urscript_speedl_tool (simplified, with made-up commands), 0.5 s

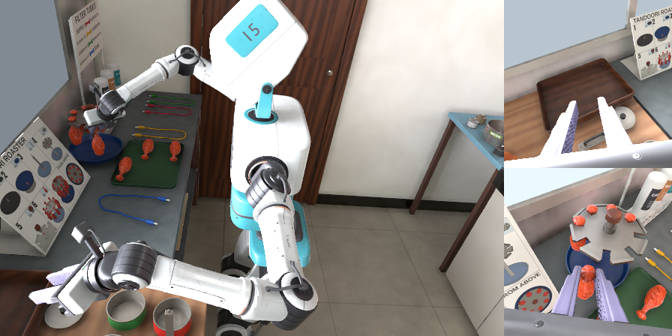R -510 766 1255, -47 71 52, 74 -1 68, 25. L -340 666 477, -76 60 23, 29 0 96, 35. Base. Camera 1793, 6 58 81, 100 -10 0

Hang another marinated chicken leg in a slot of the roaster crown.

right: speedl(in_tool([0.078, -0.068, 0.076, 0.23, -0.01, -0.24]), a=5)
right: rq_move(211)
left: speedl(in_tool([0.000, 0.000, 0.000, 0.00, 0.00, 0.00]), a=5)
left: rq_move(185)
set_base([0.000, 0.000, 0.000])
